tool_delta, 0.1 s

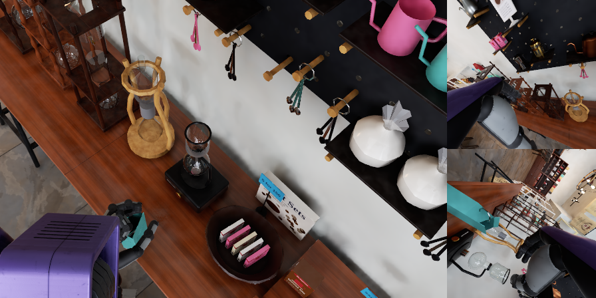R -151 1314 478, 67 6 74, -74 -6 68, 50, tips 26 44 217, 42 120 219, 11 120 219, -17 71 116, -37 69 104. L -509 600 761, 0 100 0, -2 0 -100, 168, tips 26 19 216, 37 -182 218, 7 -183 219, -22 -184 213, -49 -181 180. Camera 1674, 7 87 49, 100 -8 0

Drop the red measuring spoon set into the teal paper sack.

done
